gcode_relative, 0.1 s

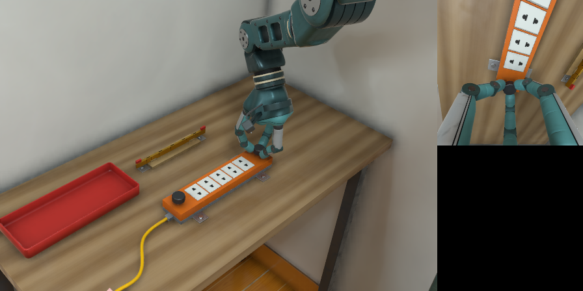R 406 -114 48, 11 -2 -99, 97 -20 11, 18, tips 0 -18 151, 15 8 152, -14 8 152. Base. Camera -174 577 733, 57 -56 -61, -67 -74 5

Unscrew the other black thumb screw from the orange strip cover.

G91 G1 X-0.1 Y0.4 Z-0.7 A0.4 B-0.2 C12.3 S2.9
